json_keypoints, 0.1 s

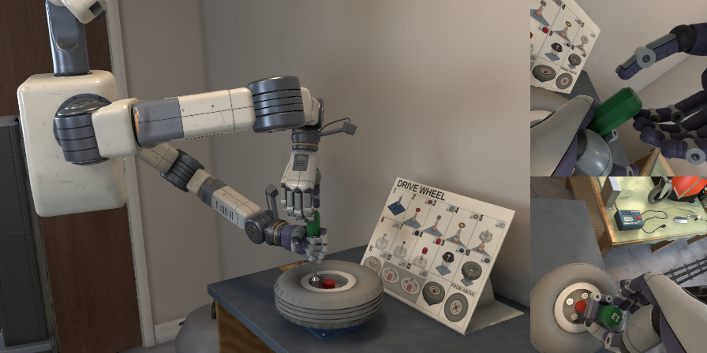R 541 -60 1127, 21 27 -94, -59 -73 -34, 39, tips 15 19 125, 21 73 126, 4 74 126, -12 75 121, -28 77 109. L 527 -120 1056, -19 -98 -3, -98 19 6, 15, tips 15 -7 124, 20 -37 70, 6 -36 69, -9 -34 62, -17 -28 76. Base. Camera 85 -1429 1562, 24 94 -24, 96 -26 -6
{"right": {"points": [516.1, -92.2, 1239.9, 558.6, -38.5, 1137.0, 523.6, -82.0, 1117.0], "thumb": [15.0, 19.3, 124.6], "index": [20.7, 73.5, 125.7], "middle": [3.8, 73.7, 125.6], "ring": [-12.2, 74.8, 121.4], "little": [-27.8, 76.6, 109.3]}, "left": {"points": [549.4, -1.8, 1059.8, 509.9, -116.4, 1057.3, 543.7, -122.8, 1055.3], "thumb": [15.2, -6.9, 123.9], "index": [20.0, -36.8, 70.2], "middle": [6.0, -36.0, 69.0], "ring": [-8.7, -34.4, 61.7], "little": [-17.1, -28.2, 76.3]}, "base": [0.0, 0.0, 0.000]}

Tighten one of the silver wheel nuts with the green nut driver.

{"right": {"points": [515.7, -92.3, 1220.8, 558.4, -38.7, 1118.1, 523.9, -81.8, 1098.0], "thumb": [15.0, 19.2, 124.3], "index": [20.7, 73.4, 125.7], "middle": [3.8, 74.2, 125.7], "ring": [-12.3, 74.9, 121.4], "little": [-27.7, 76.7, 109.2]}, "left": {"points": [549.3, -1.7, 1060.2, 509.1, -116.2, 1057.8, 544.4, -122.9, 1055.8], "thumb": [15.1, -6.8, 123.9], "index": [20.0, -38.5, 66.5], "middle": [5.9, -38.8, 63.0], "ring": [-8.2, -39.0, 59.1], "little": [-15.5, -28.3, 75.5]}}
